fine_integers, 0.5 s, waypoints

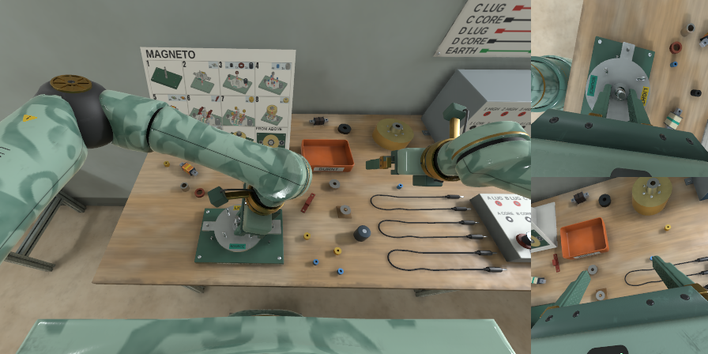R 445 -303 148, 57 -1 -82, -1 -100 0, 110. L 332 56 79, 0 40 -92, 100 -1 0, 29. Base. Head 0 55. Camera 140 0 537, 57 0 -82, 0 -100 0
44546,-30279,14781,29934,-116,9378,11000,33154,5645,7895,-20067,-19809,-4187,2947,0,0,0,4,9616

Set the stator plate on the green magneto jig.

44532,-30264,14786,29931,-115,9384,11000,33117,5618,7539,-20095,-19821,-4188,1935,27,-24,0,109,9519
